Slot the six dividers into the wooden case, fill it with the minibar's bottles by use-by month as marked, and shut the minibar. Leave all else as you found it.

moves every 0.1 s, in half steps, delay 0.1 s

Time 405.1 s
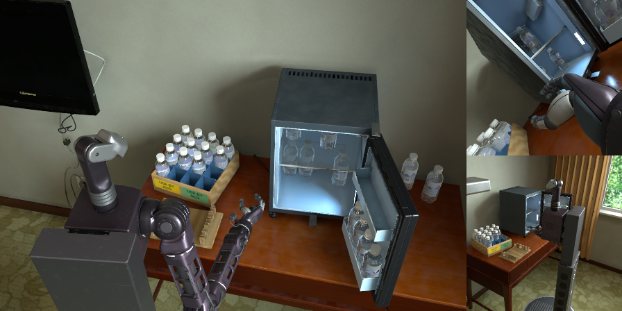C540 R510812549480502598598499520042t512512604i520566605m505567605r491534555l482533550e466810443

R551522440504514501500
R536516457502510502500
R518508477502506502500
hold
hold
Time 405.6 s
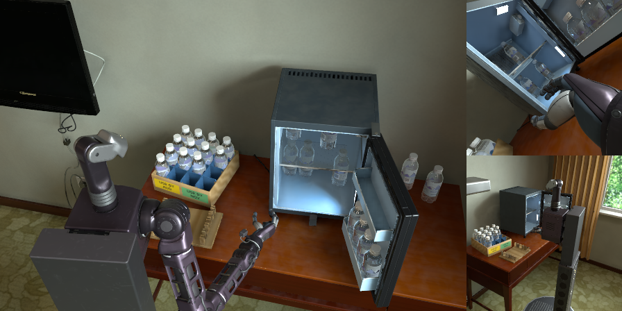C540 R519815539488500599599500512042t512512604i520566605m505567605r491534555l482533550e464809439

hold
hold
R500500502
R499502506
hold
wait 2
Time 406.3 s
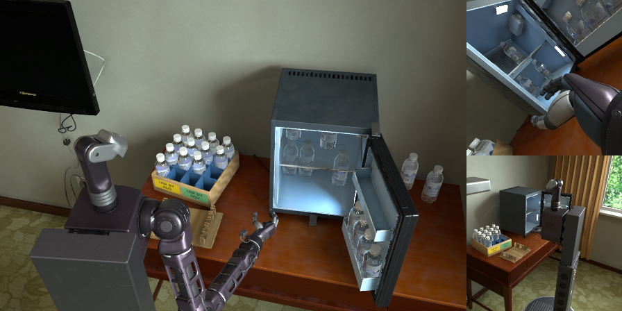C540 R519816540488500599599500512042t512512604i520566605m505567605r491534555l482533550e464809439

hold
B499496503
B496486508
B494475515
B491465521
B489456526
